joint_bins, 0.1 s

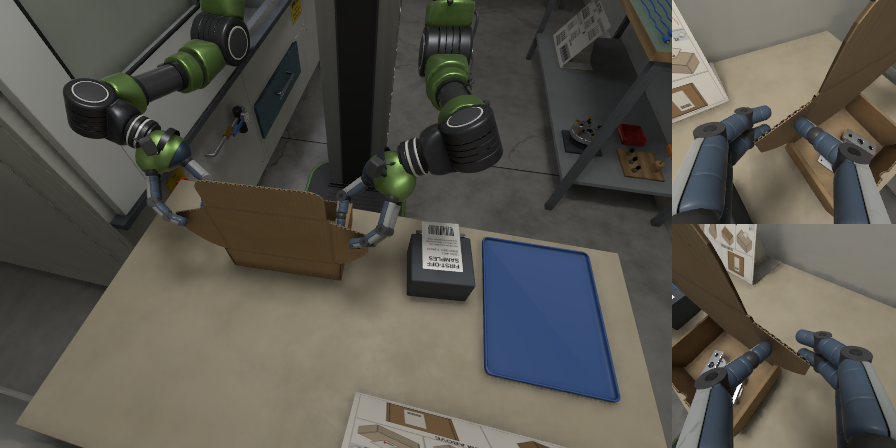R joints 15 23 81 64 -106 34, 681 -190 996, 61 50 -62, 63 -78 0, 26, tips 0 -22 145, 12 21 147, -12 22 147. L joints 5 20 86 63 -97 41, 680 98 996, 62 -48 -62, -61 -79 1, 25, tips 0 20 146, 12 -22 146, -12 -21 147. Torso joints 678. Base. Camera 993 152 1472, -56 -14 -82, -18 98 -4

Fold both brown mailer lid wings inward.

128 128 128 128 128 128 35 128 129 128 128 127 128 128 127 128 128 128 128 128 128 128 38 128 131 128 128 129 128 128 129 128 128 128 128 128
